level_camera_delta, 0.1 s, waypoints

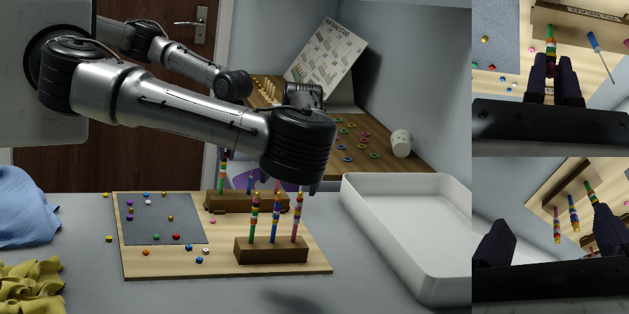R 176 584 1272, 0 100 0, -93 0 37, 94. L 47 662 1572, 0 100 0, 97 0 23, 14. Base. Camera 831, 4 39 92, 99 -11 0

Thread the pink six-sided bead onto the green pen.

R499500500 L500500500500501500514 B500500500
